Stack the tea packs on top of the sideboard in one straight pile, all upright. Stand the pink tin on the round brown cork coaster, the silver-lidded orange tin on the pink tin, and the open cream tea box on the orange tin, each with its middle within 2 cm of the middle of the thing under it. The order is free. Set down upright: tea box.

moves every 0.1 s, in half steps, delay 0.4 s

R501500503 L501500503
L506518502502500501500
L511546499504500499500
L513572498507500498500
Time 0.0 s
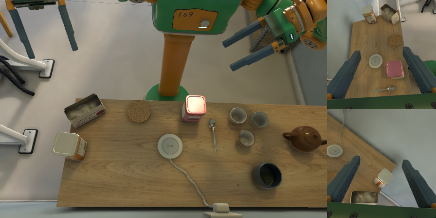C568 R445602324528555421416475452080e433614395 L549609332425563483498524597080e621612356

R504498501 L518592497509500499500
L520602496511500497500
L520606498511502497500
L520608498511502497500
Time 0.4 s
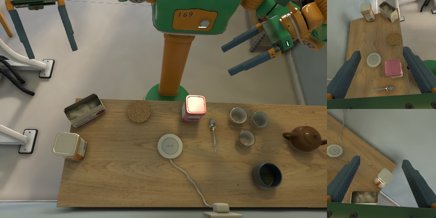C568 R445603324528555421416475452080e433614395 L550618331425564485498521598080e624617360

L520608498512500495500
L520606496510500495500
L520602496510500495500
L518594497509500497500
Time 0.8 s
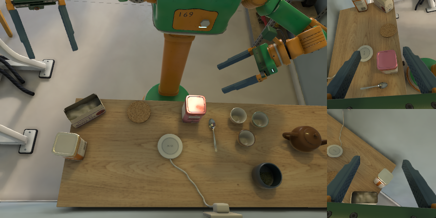C568 R445602324528555422416475452080e433614395 L553641330424565492499512599080e628625370

L515584499508500496500
L513570500506498496500
L511556499506498496500
L508536501
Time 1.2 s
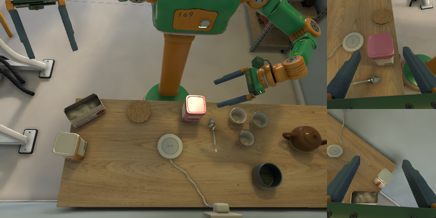C568 R445602324528555421416475452080e433614395 L557663328425566497500504600080e627631374

L506516502501500498500
hold
hold
hold
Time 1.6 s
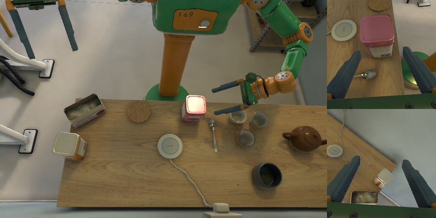C568 R445602324528555421416475452080e433614395 L559675328426567500500500600080e625635374

hold
hold
L502498501
hold
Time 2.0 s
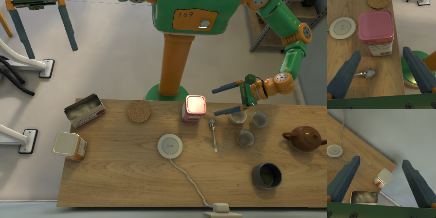C568 R445603324528555421416475453080e433614395 L559676328426568500500500600080e625635374

hold
L499504502
L489520496
L477538493500502500500
L464550493
L456556499
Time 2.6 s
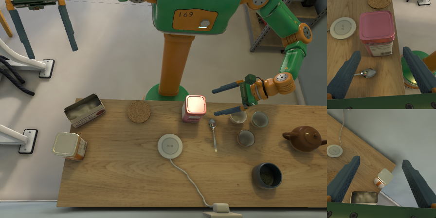C568 R445602324528555421416475452080e433614395 L559676327426568500500500600080e625636374

L451554501
L449548502
L453540504
L461534504
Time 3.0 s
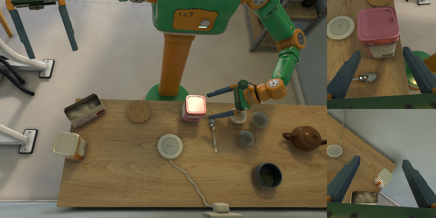C568 R445603324528555421416475453080e433614395 L553684326426567501501500600080e619642371

L470526503
L479518502
L491510501500500500500
L499502502
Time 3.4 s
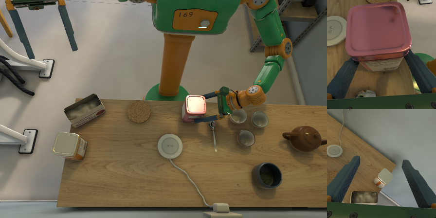C568 R445603324528555421416475453080e433614395 L542695326426568501501500600080e612648369

hold
hold
hold
L501500503500500500460
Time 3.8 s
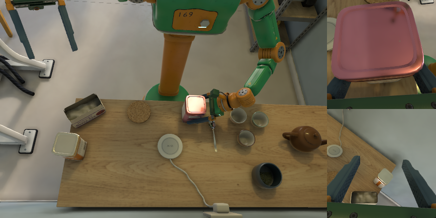C568 R445603324528555421416475453080e433614395 L538698326426568501501500600080e609650368

L501500503500500500460
L501500503500500500490
L501500503500500500490
L502492501500500500490
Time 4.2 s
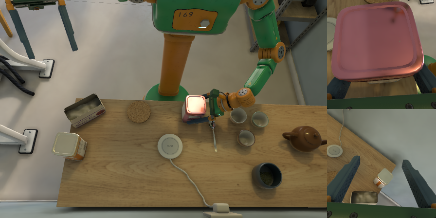C568 R445603324528555421416475452080e433614395 L538698326426568501501500600074e609650368

L502478501
L502462501
L502452501
L502452501
L502456501
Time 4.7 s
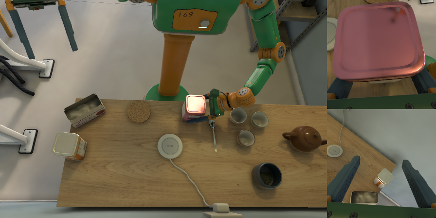C568 R445603324528555421416475452080e433614395 L538697326427568501501500600073e610649368

L500468500
L501486503
hold
hold
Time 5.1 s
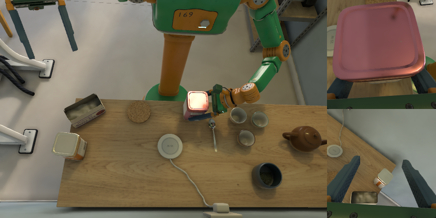C568 R445603324528555421416475452080e433614395 L538687326427568501501500600073e613646367

hold
L473498504499502502500
L444498505499506502500
L422498507500510500500
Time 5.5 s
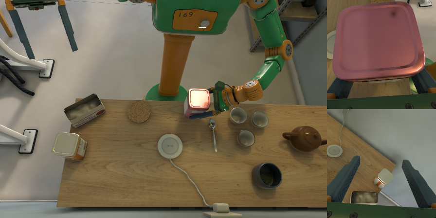C568 R445603324528555421416475452080e433614395 L538684326427568501501500600073e613645366

R501500503 L407498508498512499500
L400498510497514501500
L398496511499514502500
L400496512499512502500
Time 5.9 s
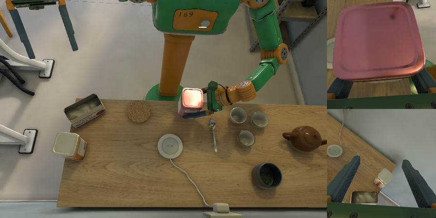C568 R445602324528555421416475453080e433614395 L528684326427568505506499600073e606648361

L402496511497512501500
L408500511497512501500
L417506509497510501500
L437518507497508501500
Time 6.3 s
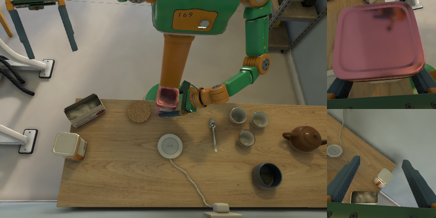C568 R445603324528555421416475453080e433614395 L505684328428568513516499599073e588649353

L456530507499506502500
L477534505499504502500
L492530504
L501518503
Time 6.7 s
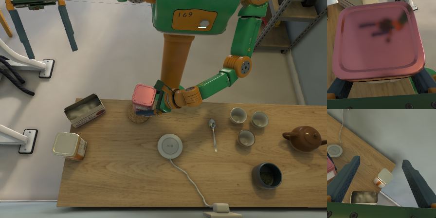C568 R445603324528555421415475453080e433614395 L487687329429568519525500597073e570645350

hold
hold
hold
L502498501
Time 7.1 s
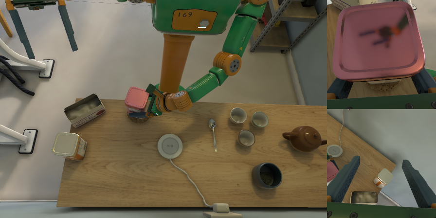C568 R445603324528555421416475453080e433614395 L483693330429567520527500596073e564645352

L503500499
L503502497
L503502497
L505504497
L504506501
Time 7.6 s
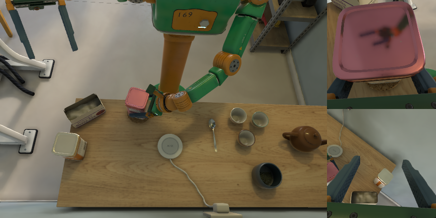C568 R445603324528555421416475453080e433614395 L483693329429567520526500596073e564645352

L503508503
L503508503
L503506503
L501504503
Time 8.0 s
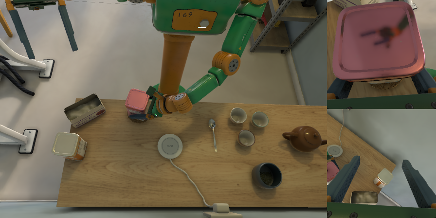C568 R445603324528555421416475453080e433614395 L484694328429567520526500596073e563644352

L501504503
L504504501
L503498503
hold
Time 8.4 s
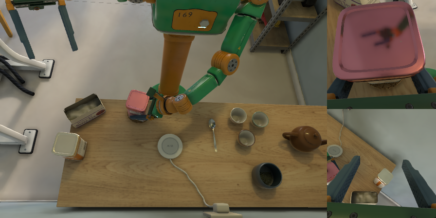C568 R445603324528555421416475453080e433614395 L484696328429567520526500596073e562644352

hold
hold
hold
hold
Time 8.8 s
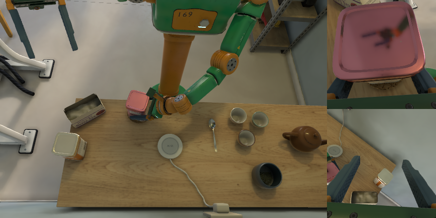C568 R445603324528555421416475453080e433614395 L484696328429568519526500596073e562644352

L501498503500500500510
hold
hold
L504500501
hold
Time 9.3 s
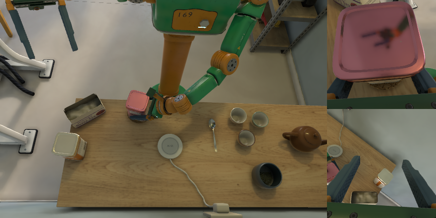C568 R445603324528555421416475453080e433614395 L484696328429568520526500596079e562644352

hold
hold
hold
L503498505
hold
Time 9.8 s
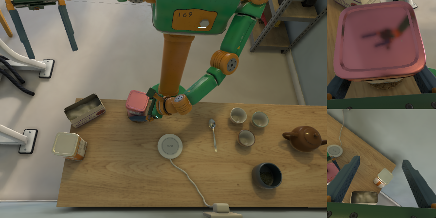C568 R445603324528555421416475453080e433614395 L484696328429568520526500596080e562644352

hold
L503500503
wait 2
R498524506501504498500 L520482496
R495552509504510495500 L538466491
R493574508504514493500 L557454487
R491588508505518491500 L568444484
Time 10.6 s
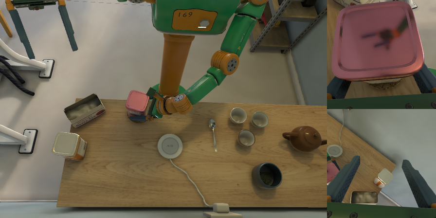C568 R445603324528555421416475453080e433614395 L484697329429568520526500596080e562644352

R488596505507522490500 L576438485501498503500
R486598498509524492500 L581436488503498505500
R483598488509524492500 L583436495503496509500
R482596484511526493500e519520527 L584438502505494512500
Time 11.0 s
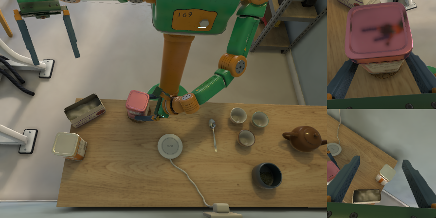C568 R443615325524555420411480459080e436626402 L493689326429568519526500597080e575645349

R482594477513526494500 L585440504504492514500
R481594473513526494500 L586440507506492514500
R480590471513526494500 L588442507506494514500
R479584472514526496500 L589446505505494516500
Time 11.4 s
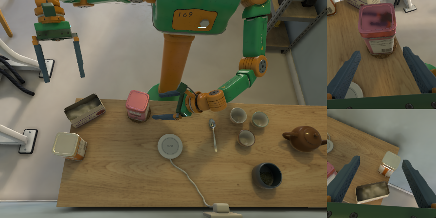C568 R440637322514558420404488475080e442635409 L510675324425564517523501597080e593644351

R483574476514522496500 L591448504503492516500
R486562479512518495500 L593452505503492516500
R488550484509516497500 L595456505505492518500
R491540489507514498500 L597458506503492518500
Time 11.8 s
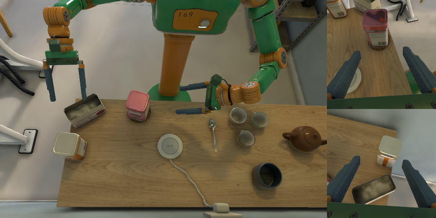C568 R436657315502565424400496493080e442635408 L529662325418556513516501599080e610642358

R494522494 L595462505503492516500
L591468504503492516500e526484536
L583474503501492515500
L572480504502494513500
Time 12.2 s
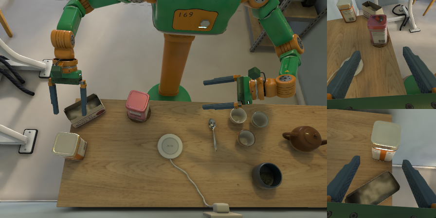C568 R433670310495571430400499506080e440635403 L549652326411545507508501600080e622636369

L560484502501494511500
L547486503499496508500
L527492502501498504500
R499500502
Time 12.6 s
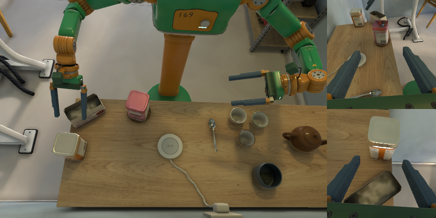C568 R432672310494572431400499508080e440635402 L568645326406534502502500600080e627633376

R499500502501500498500
hold
hold
hold
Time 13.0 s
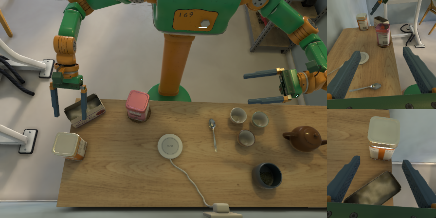C568 R432672310494572431400499508080e440635402 L577643326404529499499500600080e628632378

hold
R501500503
L499500502
R501500503
hold
R501498503
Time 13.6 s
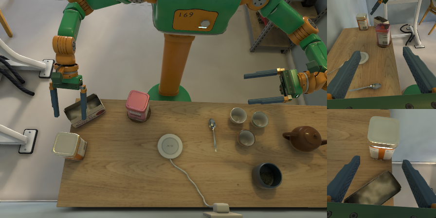C568 R432672310494572431400500508080e440635402 L576643326404529499499500600080e628632377

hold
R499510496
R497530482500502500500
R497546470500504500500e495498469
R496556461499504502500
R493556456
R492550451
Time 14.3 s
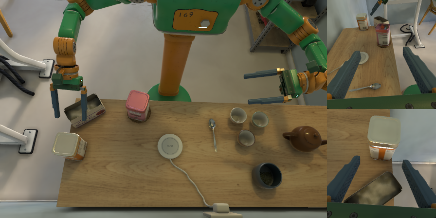C568 R432675308494572431400500509080e439635400 L576643326404529499499500600080e628632377

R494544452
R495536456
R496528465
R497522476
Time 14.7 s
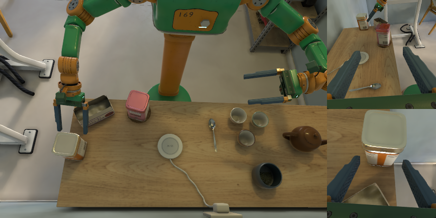C568 R431687297492572431401500511080e441638389 L576643326404530499499500600080e628631377

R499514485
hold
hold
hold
